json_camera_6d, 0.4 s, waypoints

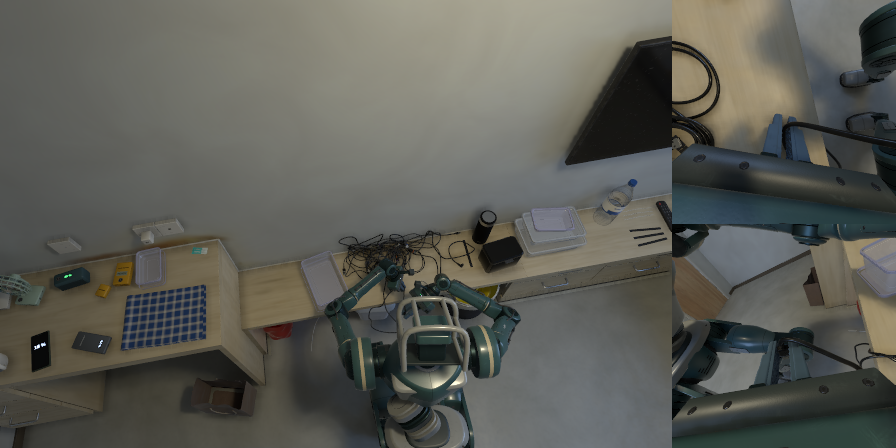R 291 381 1885, -72 68 16, -41 -60 69, 14. L 313 300 2097, 43 55 72, -29 84 -46, 7. Base. Camera 1998, -7 -50 -86
{"right": {"position": [0.291, 0.381, 1.885], "rotation": [-0.559, -0.427, -0.711, -0.414, -0.599, 0.685], "gripper": 0.014}, "left": {"position": [0.313, 0.300, 2.097], "rotation": [0.856, 0.011, -0.518, -0.292, 0.836, -0.464], "gripper": 0.007}, "base": [0.000, 0.000, 0.000]}

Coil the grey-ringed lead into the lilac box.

{"right": {"position": [0.246, 0.256, 1.869], "rotation": [-0.179, -0.235, -0.955, -0.155, -0.952, 0.263], "gripper": 0.000}, "left": {"position": [0.312, 0.299, 2.099], "rotation": [0.809, -0.053, -0.586, -0.280, 0.842, -0.462], "gripper": 0.008}, "base": [0.000, 0.000, 0.000]}
